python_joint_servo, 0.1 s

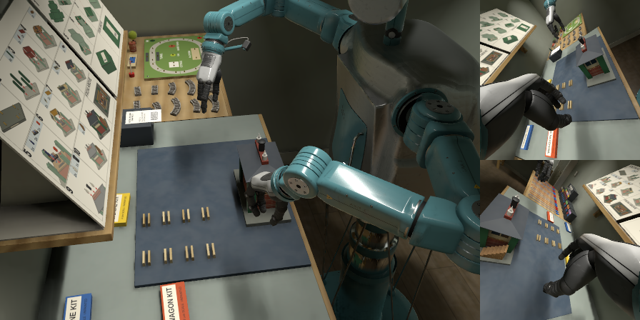R joints 107 65 -98 111 106 -51 -18, 469 -214 213, 3 5 -100, 50 87 6, 40, tips 15 9 125, 15 84 126, 7 44 74. L joints 100 83 -89 125 107 -56 -22, 397 264 212, 3 -5 -100, -50 86 -6, 25, tips 15 -27 124, 21 -67 126, 4 -67 125. Torso joints 327. Base. Camera 562 1007 915, -12 -80 -60, -99 15 -1
right.servo_j([1.862, 1.135, -1.704, 1.945, 1.851, -0.894, -0.315])
right.gripper.move(0.040)
right.move_thumb(0.015, 0.009, 0.125)
right.move_index(0.015, 0.084, 0.126)
right.move_middle(0.007, 0.044, 0.074)
left.servo_j([1.751, 1.444, -1.555, 2.173, 1.870, -0.971, -0.377])
left.gripper.move(0.025)
left.move_thumb(0.015, -0.027, 0.124)
left.move_index(0.021, -0.067, 0.126)
left.move_middle(0.004, -0.067, 0.125)
torso.move(0.327)
base.move(0.000, 0.000, 0.000)

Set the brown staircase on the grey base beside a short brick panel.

finish()
